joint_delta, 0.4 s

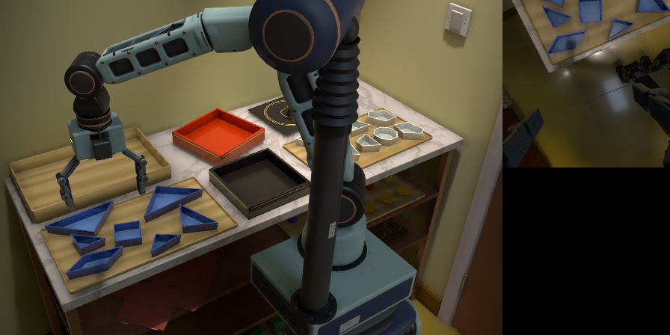R joints -48 16 8 95 -2 68 64, 305 386 1107, 0 2 -100, -13 -99 -1, 132. Torso joints 370. Base. Camera -622 629 1830, 69 -44 -58, -54 -84 1

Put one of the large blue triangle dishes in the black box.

R548582460484509417522442 B500500500
